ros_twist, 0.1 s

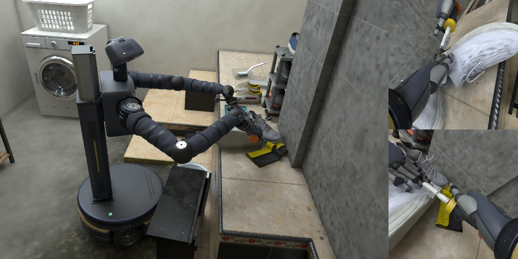R 643 -358 767, 15 10 -98, 99 0 15, 0, tips 65 96 78, 21 43 88, 5 38 83, -11 38 78, -29 42 69. L 658 -168 719, 0 -15 -99, -38 91 -14, 33, tips 55 -104 75, 27 -147 93, 5 -156 99, -18 -145 98, -40 -123 85. Base. Camera -44 -1403 1564, 29 80 -53, 95 -30 6

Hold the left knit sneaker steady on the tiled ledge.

right_twist: {linear: {x: 0.000, y: 0.000, z: 0.000}, angular: {x: 0.00, y: 0.00, z: 0.00}}
right_gripper: {position: 0.000}
right_thumb: {thumb_x: 0.000, thumb_y: 0.000, thumb_z: 0.000}
right_index: {index_x: 0.000, index_y: 0.000, index_z: 0.000}
right_middle: {middle_x: 0.000, middle_y: 0.000, middle_z: 0.000}
right_ring: {ring_x: 0.000, ring_y: 0.000, ring_z: 0.000}
right_little: {little_x: 0.000, little_y: 0.000, little_z: 0.000}
left_twist: {linear: {x: 0.000, y: 0.000, z: 0.000}, angular: {x: 0.00, y: 0.00, z: 0.00}}
left_gripper: {position: 0.017}
left_thumb: {thumb_x: 0.000, thumb_y: 0.000, thumb_z: 0.000}
left_index: {index_x: -0.001, index_y: 0.010, index_z: 0.010}
left_middle: {middle_x: 0.000, middle_y: 0.000, middle_z: 0.000}
left_ring: {ring_x: 0.000, ring_y: 0.000, ring_z: 0.000}
left_little: {little_x: 0.000, little_y: 0.000, little_z: 0.000}
cmd_vel: {linear: {x: 0.000, y: 0.000}, angular: {z: 0.00}}
